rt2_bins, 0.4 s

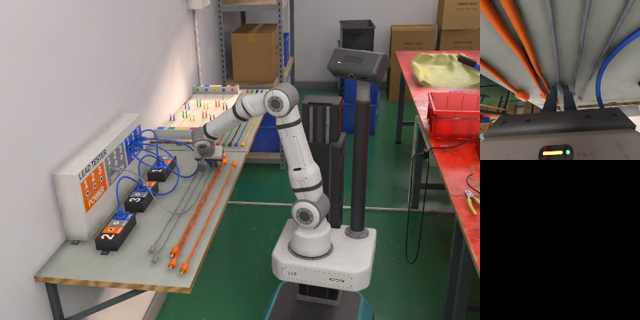R -150 -442 16, -64 -8 -76, 13 -99 0, 11. Base. Camera 1663 315 897, -86 -31 -41, -31 95 -5

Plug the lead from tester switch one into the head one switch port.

0 130 123 169 120 117 120 255 128 128 128
